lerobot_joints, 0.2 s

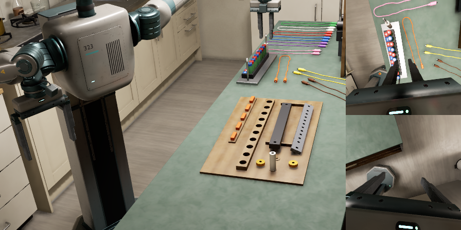R joints 125 70 -107 121 108 -97 51, 456 -392 268, 0 0 -100, 0 -100 0, 128. L joints 82 120 -79 92 -87 94 -91, 171 813 176, -1 1 -100, 89 45 0, 35. Torso joints 706. Base. Camera 1668 -799 960, -73 50 -47, 61 78 -11
{"right_j1.pos": 124.6, "right_j2.pos": 69.9, "right_j3.pos": -107.0, "right_j4.pos": 121.2, "right_j5.pos": 108.1, "right_j6.pos": -97.4, "right_j7.pos": 50.8, "right_grip.pos": 100, "left_j1.pos": 82.2, "left_j2.pos": 119.8, "left_j3.pos": -79.5, "left_j4.pos": 92.1, "left_j5.pos": -86.6, "left_j6.pos": 93.5, "left_j7.pos": -90.5, "left_grip.pos": 27, "t1.pos": 705.8, "forward.pos": 0.0, "left.pos": 0.0, "turn_left.pos": 0.0}

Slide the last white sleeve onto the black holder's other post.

{"right_j1.pos": 124.6, "right_j2.pos": 69.9, "right_j3.pos": -107.0, "right_j4.pos": 121.2, "right_j5.pos": 108.1, "right_j6.pos": -97.4, "right_j7.pos": 50.8, "right_grip.pos": 100, "left_j1.pos": 81.8, "left_j2.pos": 116.9, "left_j3.pos": -78.6, "left_j4.pos": 101.4, "left_j5.pos": -85.5, "left_j6.pos": 93.2, "left_j7.pos": -78.3, "left_grip.pos": 27, "t1.pos": 705.8, "forward.pos": 0.0, "left.pos": 0.0, "turn_left.pos": 0.0}
